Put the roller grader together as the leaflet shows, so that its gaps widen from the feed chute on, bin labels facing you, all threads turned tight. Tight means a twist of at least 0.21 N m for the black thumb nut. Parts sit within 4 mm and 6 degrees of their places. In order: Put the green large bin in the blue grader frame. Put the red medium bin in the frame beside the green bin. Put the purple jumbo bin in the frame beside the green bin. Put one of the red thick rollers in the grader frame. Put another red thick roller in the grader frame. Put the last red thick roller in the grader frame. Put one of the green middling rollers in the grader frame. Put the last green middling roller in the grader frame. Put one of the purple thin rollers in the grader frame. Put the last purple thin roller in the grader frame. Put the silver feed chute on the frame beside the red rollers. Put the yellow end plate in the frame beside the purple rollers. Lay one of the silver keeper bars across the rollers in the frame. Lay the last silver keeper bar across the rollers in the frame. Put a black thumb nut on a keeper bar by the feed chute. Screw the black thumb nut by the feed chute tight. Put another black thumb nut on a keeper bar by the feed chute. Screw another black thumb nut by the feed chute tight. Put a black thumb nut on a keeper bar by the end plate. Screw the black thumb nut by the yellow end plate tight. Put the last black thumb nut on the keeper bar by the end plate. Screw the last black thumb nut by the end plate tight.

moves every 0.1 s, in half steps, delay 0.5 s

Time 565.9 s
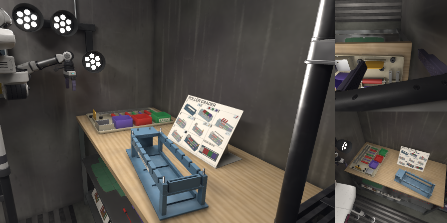C516 R329577634499600500431500573110e248548608

hold
B499498500
B498491500
B496482500
B495474500
B493468500
B492463500
B492462500
B492463500
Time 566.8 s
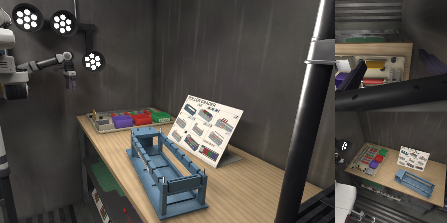C516 R330578632500600499431500573110e249548605

B493466500
B494471501
B495478501
B497487500
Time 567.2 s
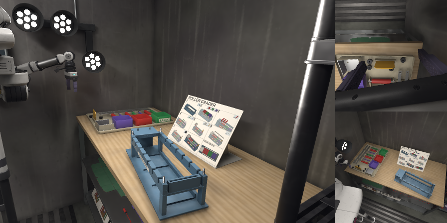C516 R338577619499600500431500573110e257548593

B500494499
B508496495
B519492489
B532486483
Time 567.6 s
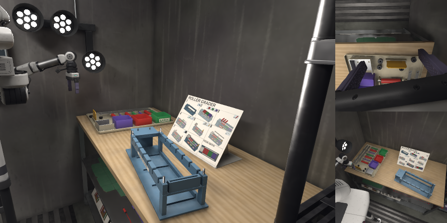C516 R345577608499600500431500572110e264548582

B542480477
B550475473
B556472469
B558471468
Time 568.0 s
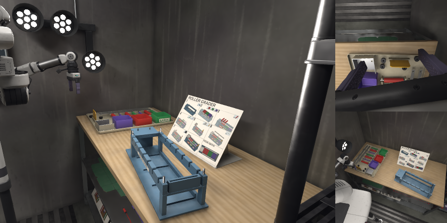C516 R350577607500600500432500573110e270548582

B558472468
B554473470
B549476473
B540480478
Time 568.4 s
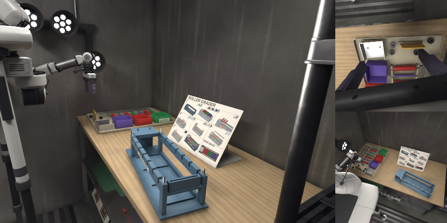C516 R382577607500600500438500578110e299548588

B530486483
B518492490
hold
hold
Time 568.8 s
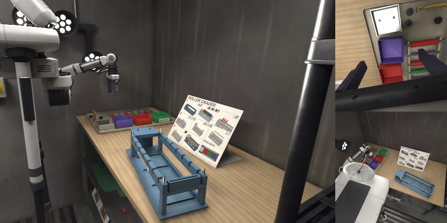C516 R419578604499600500445500584110e335548593

hold
hold
hold
hold
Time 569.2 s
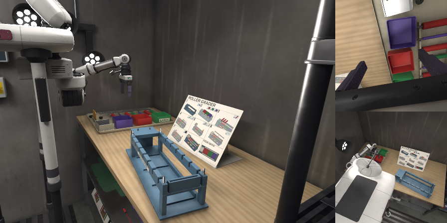C516 R433578602499600500448500585110e349548594

hold
R517512510500484500460e508482501
R536524519500470500460e520464502
R544528524500464500460e524452500
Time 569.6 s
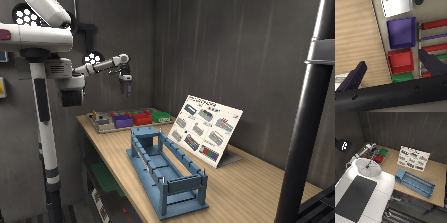C516 R433577602499600500448500585110e348548593

R544528524500462500500e528456501
R542528526500462500500e534472505
R542528526500462498460e537496511
R542528526500462498460e539506514
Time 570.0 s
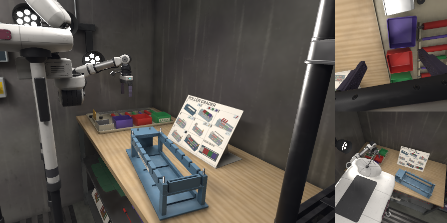C516 R436580604499600500439500579110e350545594

R542530524502462498460
R542530524502462500460
R544528524500462500460
R544528526500464500460
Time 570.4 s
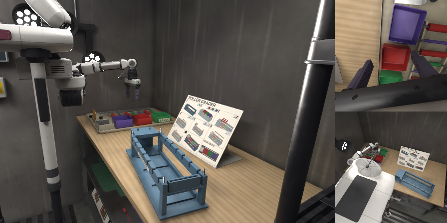C516 R445586609499600499420500560070e357539595

R542530524500464498468
R542530524500462498500
R542528524500462500500
R542528526500462500500
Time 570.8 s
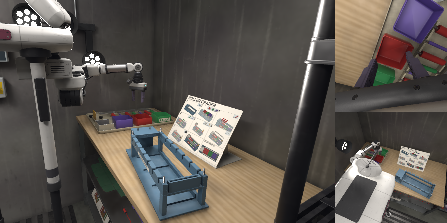C516 R454592614499600500406499535046e366540597

R542530526502462500500
R542530524502464500500
R542528524500464498500
R542528524500462498500
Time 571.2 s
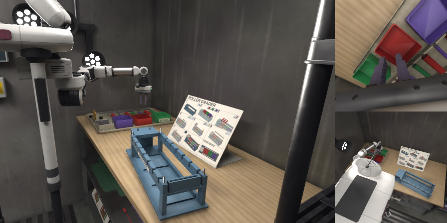C516 R463598620500600499400500509014e375543599

R542528524500462500500
R544530524500464500500
R540530524500466500500
R525518514502478500500
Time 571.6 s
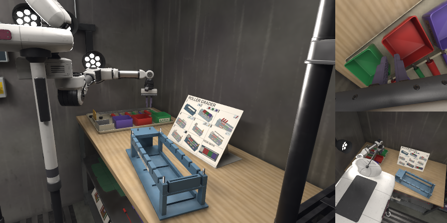C516 R471604625500600500402500482014e385546600

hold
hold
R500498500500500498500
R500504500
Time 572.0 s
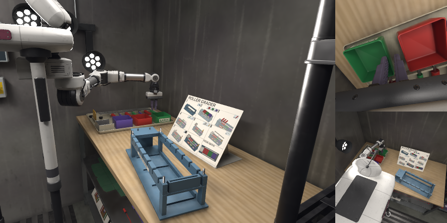C516 R480610630500600499410499456014e395549600

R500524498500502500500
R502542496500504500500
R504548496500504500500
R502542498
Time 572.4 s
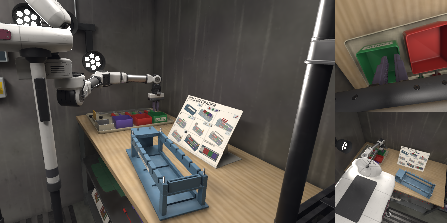C516 R481611631500600500412500453014e396549600

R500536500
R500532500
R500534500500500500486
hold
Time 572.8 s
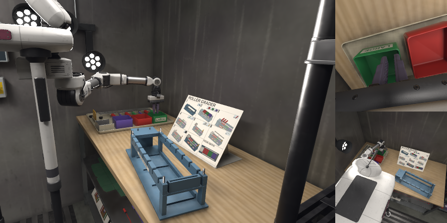C516 R482618630500600500411500455014e397553600

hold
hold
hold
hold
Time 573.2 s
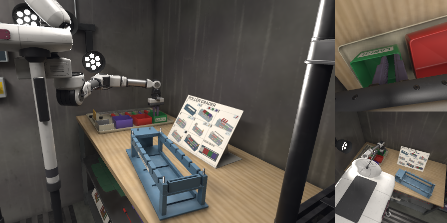C516 R482620630501600500411501455014e397555600

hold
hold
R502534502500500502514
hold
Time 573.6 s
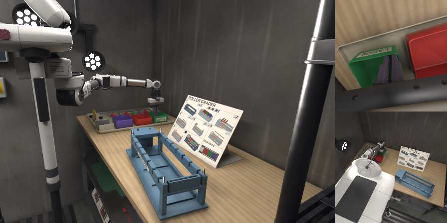C516 R481620630501600500411501455000e396555600

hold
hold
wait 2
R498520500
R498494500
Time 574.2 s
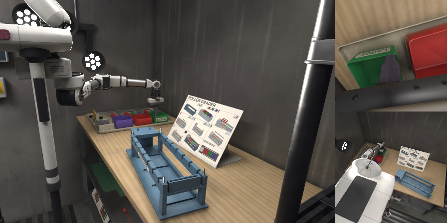C516 R482620630501600499411501455000e397555600

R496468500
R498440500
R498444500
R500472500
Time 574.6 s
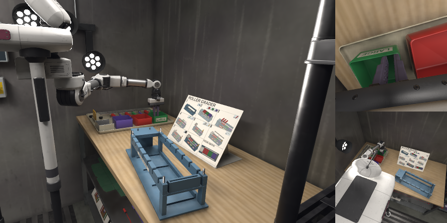C516 R482620630501600499411501455014e397555600

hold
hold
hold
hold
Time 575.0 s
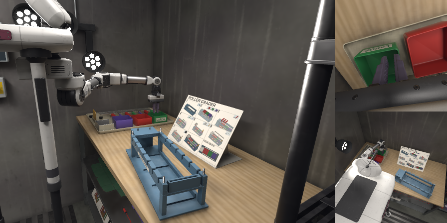C516 R482611630501600500411500455014e396550600

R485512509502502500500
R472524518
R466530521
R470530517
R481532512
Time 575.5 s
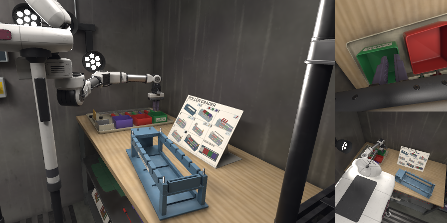C516 R482611630500600500411500455014e396549600

R491532505
R498532502
R498528500
R500518500
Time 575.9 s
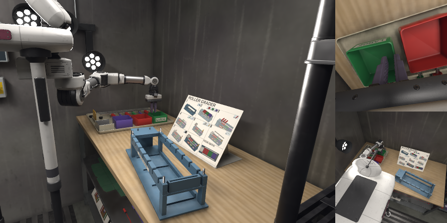C516 R476616634500600501410500456014e391552600

hold
hold
R500500500500502500486
hold
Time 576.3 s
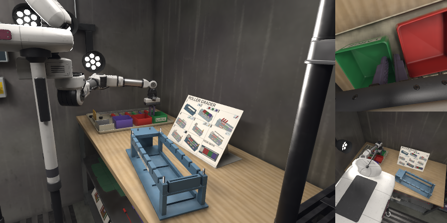C516 R474622634500600500410500456014e391555601

hold
hold
hold
hold
hold
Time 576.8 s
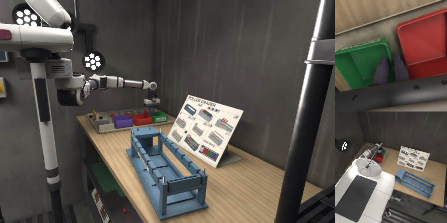C516 R474623634500600500410500457014e391555601

hold
R500462500
R500426498
R499410488
R500420474
R504438454500512500500
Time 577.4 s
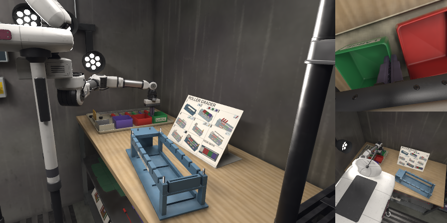C516 R474623634500600500410500457003e391555601

R506456434500524500500
R506464414500530500500
R505462402500530500500
R505460396500530500500
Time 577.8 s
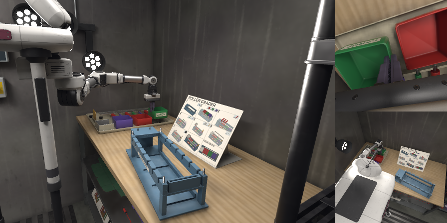C516 R474609633500600500410500457003e390547600

R508462392500530500500
R508464392500530502500
R510462392500530500500
R508462394500530500500
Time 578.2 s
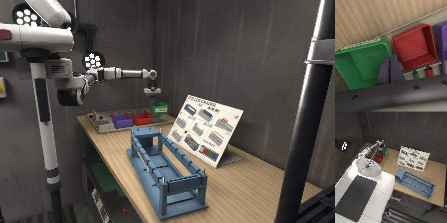C516 R475600618500600501404500472003e386542599

R508462394498530500500
R508464392498530500500
R508468390500530500500
R508472390500532500500
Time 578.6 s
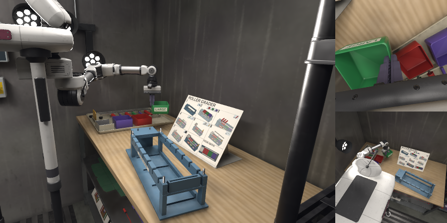C516 R477592595500600501400500493003e387536598

R508476390500532500500
R508480390498532500500
R508484390498530500500
R508488388500530500500
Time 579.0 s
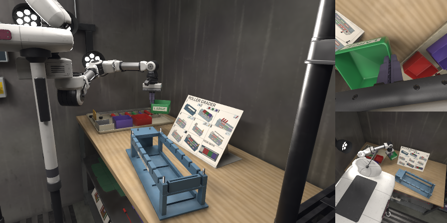C516 R478585573500600501401500515003e392532596

R508492388500530500500
R508498386498530500500
R506500388498530500500
R506504388500532500500e583510465
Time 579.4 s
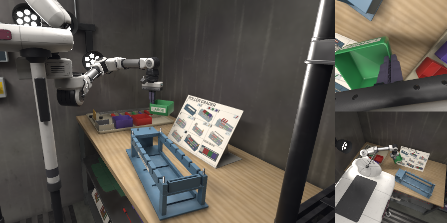C516 R480580550500600501407500538003e403529593

R508508388500530500500e592526462
R508512388498530500500e591522452
R508512388498530500500e584508443
R508510388498530498500
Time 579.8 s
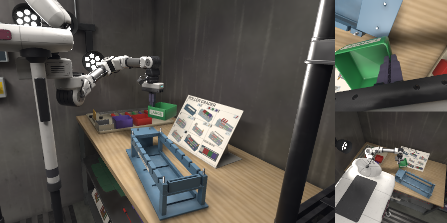C516 R481579526499600500418499557003e418527587

R508510388500530498500
R506512388500530500500
R506512386498530500500
R506512388498530500500
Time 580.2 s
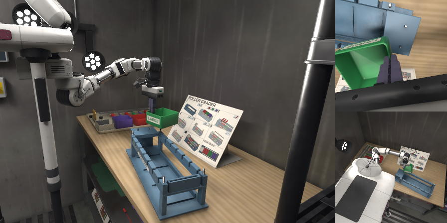C516 R482581503499600501432499574003e436530577

R507510396498528500500
R504506434498518500500
R502502476
R500500500
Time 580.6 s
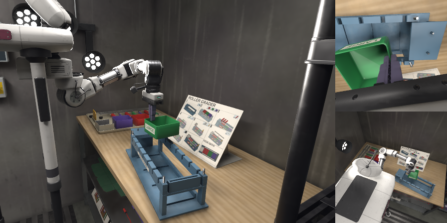C516 R484583480499600501450499587003e452530560

hold
R500500500500500498500
hold
R502504502
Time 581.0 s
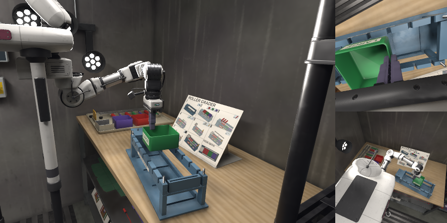C516 R485585462499600501465499594003e459531548

R504514504500498500500
R505522507
R505524507498498500500
R503522506498498500500
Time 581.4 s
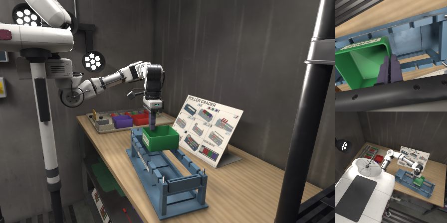C516 R485585462500600500465500594003e459531549

R504522504
R504522504500498500500
R502522502
R500528500
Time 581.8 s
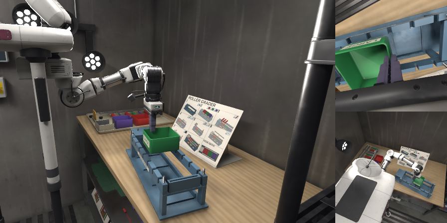C516 R486589463500600501464499593003e460533550

R500538500
R500548500
R500552500
R500556498
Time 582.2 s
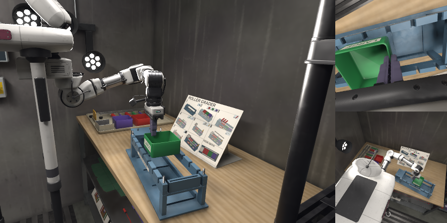C516 R486593464500600500463500593003e460535551

R500554498
R500554500
R502552500
R500544500
